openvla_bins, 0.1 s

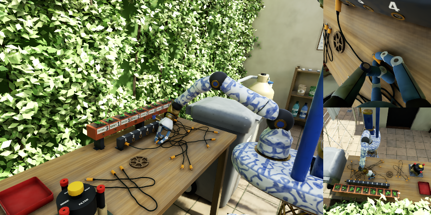R -25 200 1221, -48 86 -16, 55 44 71, 19, tips 0 29 102, 9 -2 146, -13 4 149. Base. Camera 602, 4 -95 -32

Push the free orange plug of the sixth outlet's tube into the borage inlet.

128 127 128 128 128 128 7 128 128 128 128 128 128 128 128 128 128 128 128
